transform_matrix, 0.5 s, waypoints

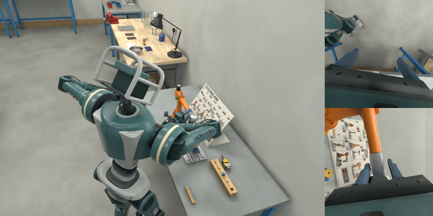R 531 -66 1035, 98 -20 -1, 1 0 100, 50. L 300 343 929, 0 0 -100, 71 70 0, 110. Base. Camera -506 -524 1956, 66 42 -62, 57 -82 5
right matrix: 0.198 0.007 0.980 0.531 0.980 0.002 -0.198 -0.066 -0.004 1.000 -0.007 1.035; gripper: 0.050
left matrix: -0.704 0.710 0.005 0.300 0.710 0.704 -0.003 0.343 -0.005 0.001 -1.000 0.929; gripper: 0.110
base: 0.000 0.000 0.000

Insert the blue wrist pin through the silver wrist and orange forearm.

right matrix: 0.205 0.054 0.977 0.462 0.975 -0.102 -0.199 -0.087 0.088 0.993 -0.074 1.030; gripper: 0.041
left matrix: -0.704 0.710 0.005 0.300 0.710 0.704 -0.003 0.343 -0.005 0.002 -1.000 0.930
